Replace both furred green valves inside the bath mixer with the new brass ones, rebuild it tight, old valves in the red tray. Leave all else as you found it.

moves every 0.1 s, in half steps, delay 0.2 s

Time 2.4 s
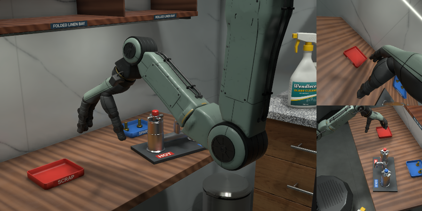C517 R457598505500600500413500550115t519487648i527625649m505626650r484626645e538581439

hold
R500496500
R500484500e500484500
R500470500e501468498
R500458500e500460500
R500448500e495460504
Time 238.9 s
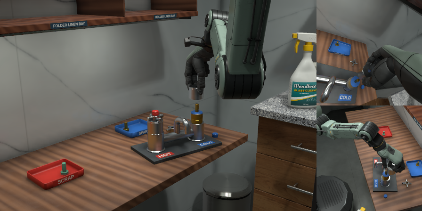C517 R530586579500600500474500597044t520523649i531586650m508586649r487552567e543552467

R501578565503512499500
R499574559503512499500
R500568555503510499500
R500564548503510499500
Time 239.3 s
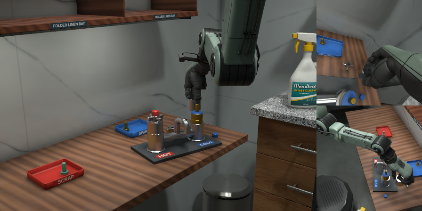C517 R530603594500600499484501599044t520523649i531586650m508586649r487552567e542547479

R499564538503508499500
R500560526503506499500
R500546512
R501532503
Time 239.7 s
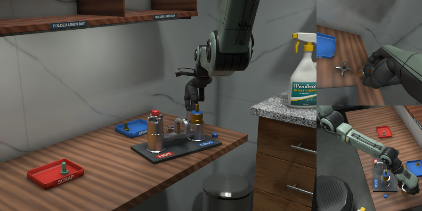C517 R530617604500600499490501600044t520523649i531586650m508586649r487552567e541541490

R500522500
R499516497
hold
hold
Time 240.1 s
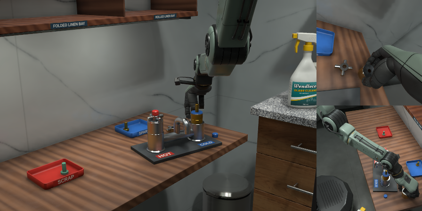C517 R530623606500600500491500600044t520523649i531586650m508586649r487552567e541537495

R500500500
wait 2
Rt501510498i499494499m500496499
R500500500500498500500t500502500i500499500m500499500
Rt500499500i500501500m500501500
R500500500500498500500
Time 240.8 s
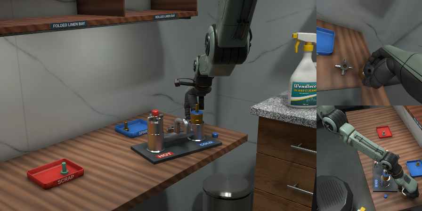C517 R530624605500600500491500600044t520523649i531586650m508586650r487552567e541537495

Rt500499500i500501500m500501500
Ri500501500m500501500
Rt500497500i500504500m500504500
Rt500493500i500508500m500508500r500498505
Rt500495500r500498506
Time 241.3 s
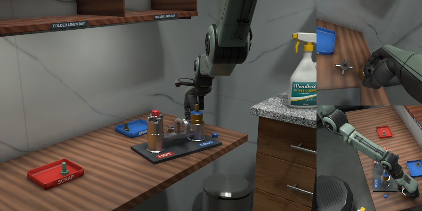C517 R530624606500600500490500599048t519521649i531588650m508588650r487552567e541537495

Rt500498500i499504500m500504500r500499506
R500496500t500505500i499497500m500497500r500498509
R500480500t501506500i499497500m500498500r500498507
R501464498t500502500i500499500m500499500
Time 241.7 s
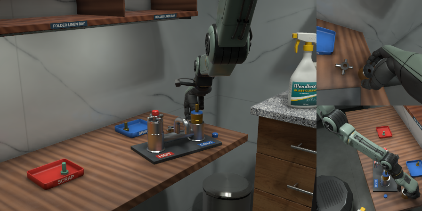C517 R530624606500600500490500599061t519516649i531595650m508595650r487550573e541537495

R500448493500506500500t500501500i500499500m500499500
R500442486500516500500
R499448473500530500500
R499460461498542499500
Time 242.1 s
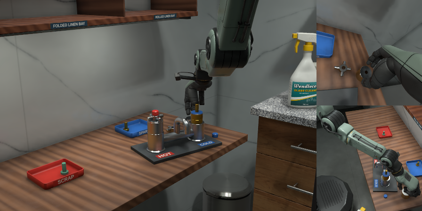C517 R530617605500600500492500600054t520520649i530593650m508593650r487548579e541540491

R501464455498550499500
R499464454500556500500
R498464451498558499500
R498464451498558499500
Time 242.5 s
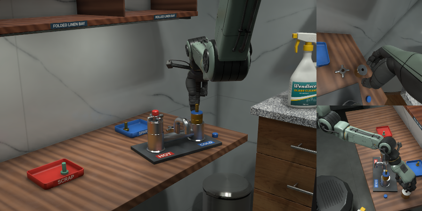C517 R530606597500600500521500598053t520520649i530592650m508592650r487548579e538546481

R500462452498556499500
R501464451498556499500
R500464452498558499500
R498464451498558499500
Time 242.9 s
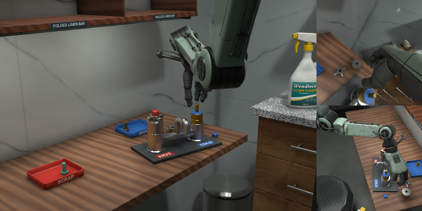C517 R530598587499600501561500580053t520520649i530592650m508592650r487548579e534548475

R499470454497556501500
R500482457496552499500
R500490464497542498500
R499498473498530499500
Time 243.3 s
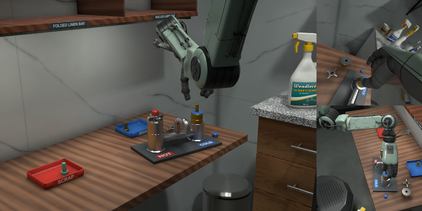C517 R531591576499600502589500546053t520520649i530592650m508592650r487548579e530548476

R498500484497518501500
hold
R500500500
hold
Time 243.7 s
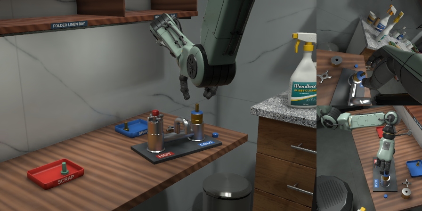C517 R531589570500600501597500524053t520520649i530592650m508592650r487548579e528547477

hold
R500500500
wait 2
R500508500500506500500
R500514500500514500500
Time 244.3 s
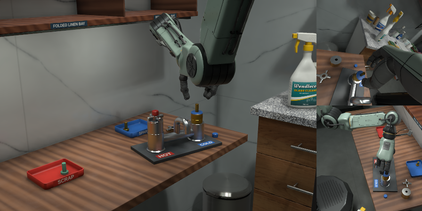C517 R531589570500600500597500523053t520520649i530592650m508592650r487548579e528546478

R500518500500516500500
R500520500500516500500
R500520500500516500500
R500520500500518500500
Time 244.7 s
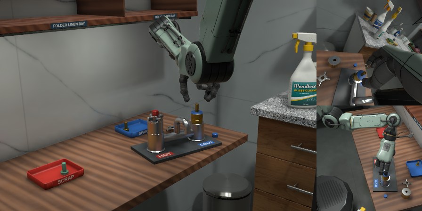C517 R531592570500600500599500515053t520520649i530592650m508592650r487548579e528545480

R500520500500518500500
R500520500500516500500
R500518500500516500500
R501516498500516500500
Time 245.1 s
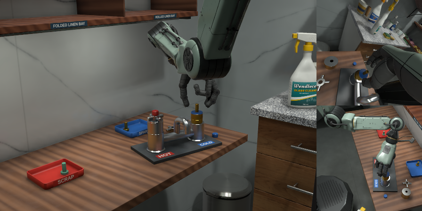C517 R531597570500600500600500502053t520520649i530592650m508592650r487548579e527543483

R500510500500514500500
R500506500500514500500
R500502500500512500500
R500502500500512500500
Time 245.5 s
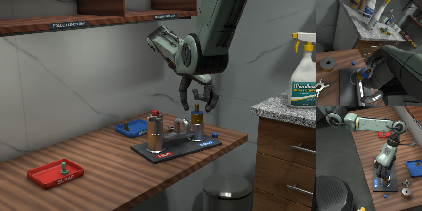C517 R531600570500600500599500490053t520520649i530592650m508592650r487548579e526541487

R500502500500512500500
R500502500500512500500
R500502500500512500500
R500502500500512500500
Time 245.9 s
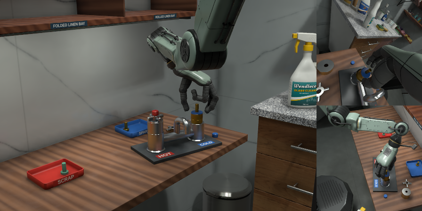C517 R531601570500600500598500480053t520520649i530592650m508592650r487548579e525539489

R500502500500512500500
R500504500500514500500
R500502500500514500500
R500502500499512502500
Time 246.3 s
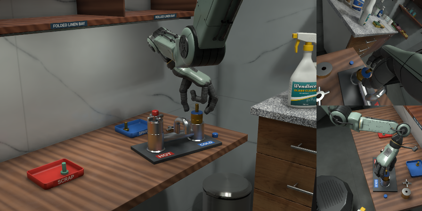C517 R531602570500600500596500471053t520520649i530592650m508592650r487548579e525537492

R500504500499512502500
R500502500500512500500
R500500500500512500500
R498502499500512500500
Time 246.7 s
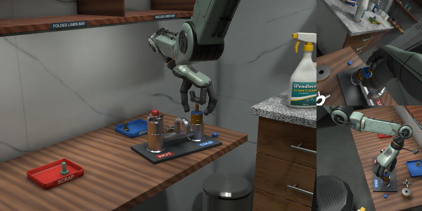C517 R531602570500600500592500461053t520520649i530592650m508592650r487548579e525535496

R498504499500512500500
R500502500500512500500
R502502501500512500500
R501502498500512500500
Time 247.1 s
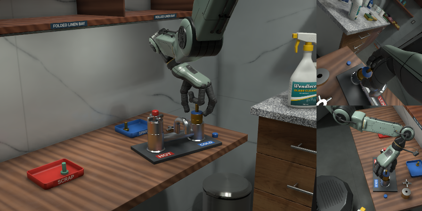C517 R530603570500600500588500453053t520520649i530592650m508592650r487548579e524532499

R500502500500512500500
R500502500500512500500
R500502500500512500500
R500502500500512500500
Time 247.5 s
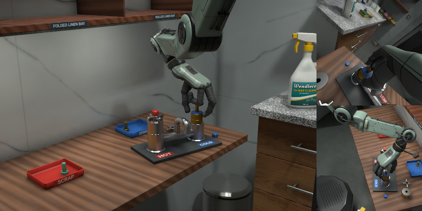C517 R531604570500600500583500445053t520520649i530592650m508592650r487548579e524530502

R500502500500512500500
R500504500499512502500
R500502500499512502500
R500500500500514500500
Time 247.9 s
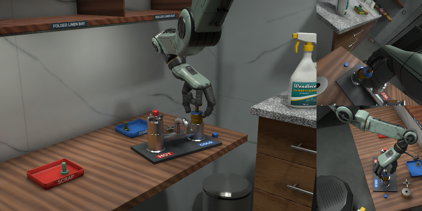C517 R531604570500600500578500437053t520520649i530592650m508592650r487548579e524527505

R500502500500514500500
R500502500500512500500
R500502500500512500500
R500504500500512500500
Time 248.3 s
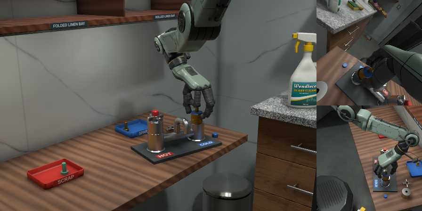C517 R531605570500600500571500429053t520520649i530592650m508592650r487548579e525523508

R499502502500512500500
R500502500500512500500
R500502500500512500500
R499502497500510500500
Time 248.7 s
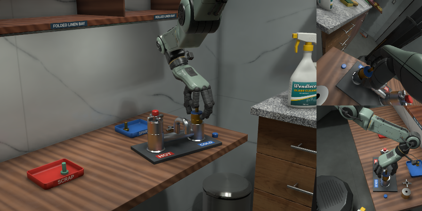C517 R531606570500600500564500423053t520520649i530592650m508592650r487548579e525519512

R500500500
hold
hold
hold
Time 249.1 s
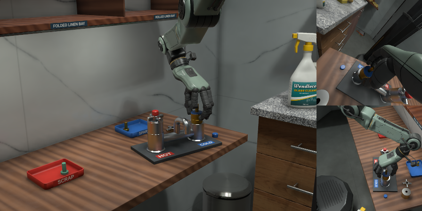C517 R531606570501600500558500419053t520520649i530592650m508592650r487548579e525516515

Rt500503500i500496500m500497500
Rt500505500i500494500m500495500
Ri500494500
Rt500504500i500494500m500495500
Rt500504500i500494500m500495500
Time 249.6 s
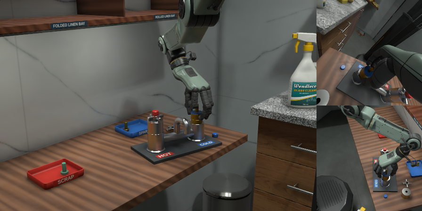C517 R531606570500600500558500419047t520522649i530588650m508589650r487548579e525515515

Rt500504500i500494500m500495500
Rt500504500i500493500m500495500
Rt500499500i500499499m500495500
Rm500495500
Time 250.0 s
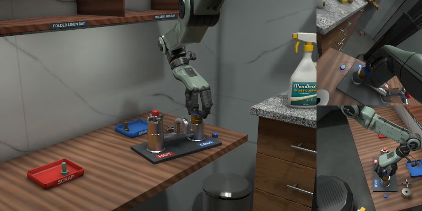C517 R531606570500600500558500419037t520527649i531582651m508583650r487548579e525515515

Rt501512498i499491498m500496499
Rt503533490i498481495m500488494r500501497
Rt505550480i497473491m499479490r500500496
R499500502500490500500t507554476i496471489m499476489
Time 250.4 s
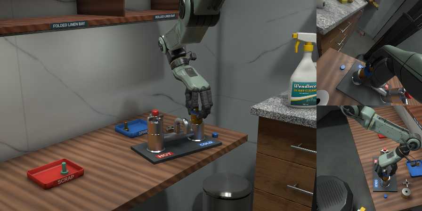C517 R531606570500600500558500419035t520526649i531581650m508580650r487548579e525516515

R500500500500472500500t507553476i495470489m499476489r500500497
R500500500500454500500r500500497
R500500500500444500500i496469488r500500497
R502500501500438500500t502551476i497467488r500501497
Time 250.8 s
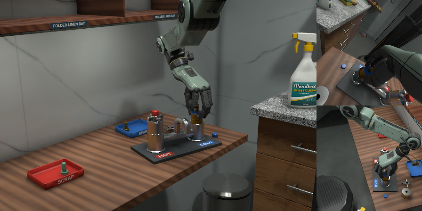C517 R530606570500600500566500425030t521530649i531580650m507579649r487548575e525520511

R502500504502432501500t498551476i497467487r500501497
R502500504502426501500
R501500503503422499500t496550476i494469488r500501497
R501500503503420499500
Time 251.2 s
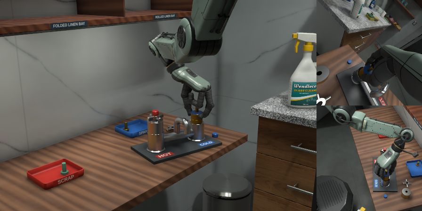C517 R530606569500600499593500462029t527531648i533580651m507577649r487549571e524534496

R500500500500420500500
R499500497500420500500t504551476m500475488r500501499
R501500498503422499500
R501500498502424501500
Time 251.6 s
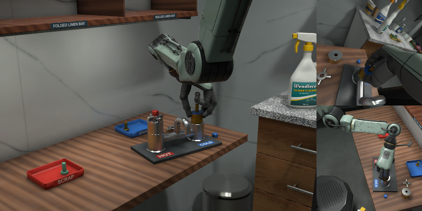C517 R530606570500600499598500522029t520531648i533578650m507579649r487550568e528546478

R501500498500428500500
R501500498502432501500
R501500498502434501500
R501500498502438501500
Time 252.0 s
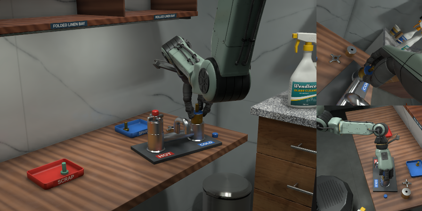C517 R530606570501600499569500572029t520531648i533578650m507580649r487551568e535553463

R501500498499440502500
R501500498499442502500
R501500498502446501500
R501500498501446503500
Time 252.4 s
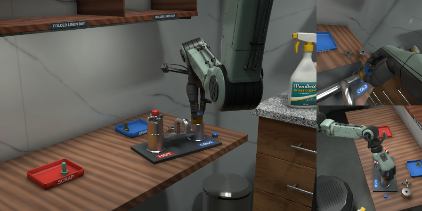C517 R530606570501600500527500596029t520531648i533579650m508580650r487551568e540555455

R500500500499446502500
R500500500499446502500
R500500500499444502500
R500500500499442502500
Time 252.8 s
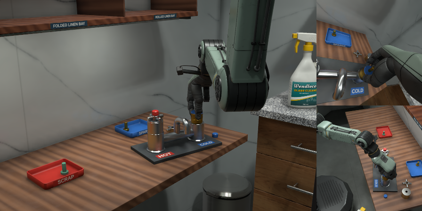C517 R530606570501600500485500599029t520531648i533578650m508580649r487551568e542555455

R500500500499442502500
R500500500499438502500
R500500500497432501500
R500500500497428501500
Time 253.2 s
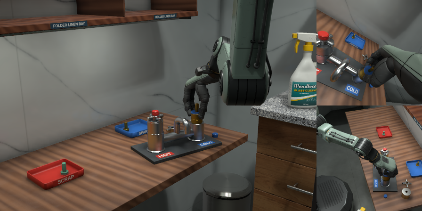C517 R530606570500600501445500583029t520531648i532578650m508580649r487551568e545554461

R500500500499426502500
R500500500500422500500
R500500500498420499500
R500500500497422501500
